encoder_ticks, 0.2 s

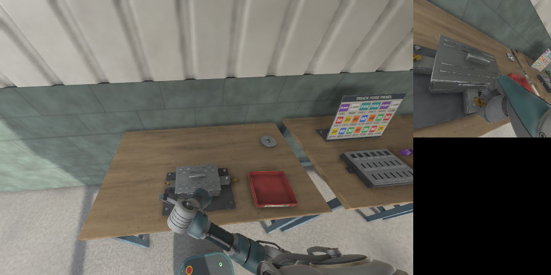R joints 3 11 -56 116 -30 -108 83, 347 -7 896, 0 -1 -100, 80 -61 0, 3, tips 15 34 124, 16 60 125, 7 44 70, -10 40 61, -21 39 55. Torso joints 848. Base. Head -8 47. Camera 131 -14 1569, 68 -9 -73, -14 -99 0
2085,2179,1416,3364,1710,819,2998,3,15,34,124,16,60,125,7,44,70,-10,40,61,-21,39,55,848,0,0,2048,1956,2582

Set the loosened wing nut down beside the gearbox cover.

2074,2197,1443,3418,1711,800,2962,0,17,46,120,17,48,121,7,44,67,-10,41,58,-20,39,54,847,0,0,2048,1957,2582
